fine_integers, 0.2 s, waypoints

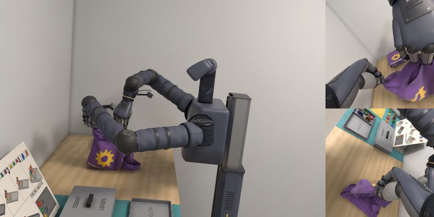R 424 -39 1041, 1 -37 -93, 30 89 -35, 0, tips 15 37 125, 20 52 126, 4 48 126, -13 47 122, -28 49 109. L 573 -22 1041, 2 -37 -93, -19 91 -36, 0, tips 14 -45 125, 19 -56 127, 4 -45 124, -13 -47 121, -28 -49 110. Base. Camera 228 1734 1536, 1 -98 -21, -100 -3 9
42374,-3913,104103,4522,29834,-5718,0,1473,3737,12484,1986,5165,12553,381,4808,12575,-1292,4678,12159,-2803,4934,10928,57292,-2152,104051,2912,-30549,5806,0,1401,-4468,12482,1881,-5627,12708,356,-4511,12431,-1295,-4734,12119,-2776,-4919,10962,0,0,0

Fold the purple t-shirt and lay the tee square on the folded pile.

42410,-3948,104155,4571,29819,-5769,0,1756,5992,11609,1957,3965,12046,463,4120,12201,-1291,4671,12159,-2782,4981,10925,57387,-2185,104141,2923,-30540,5855,97,1711,-6631,11599,1932,-3790,12026,425,-4110,12187,-1289,-4801,12204,-2769,-4915,10962,18,1,-1
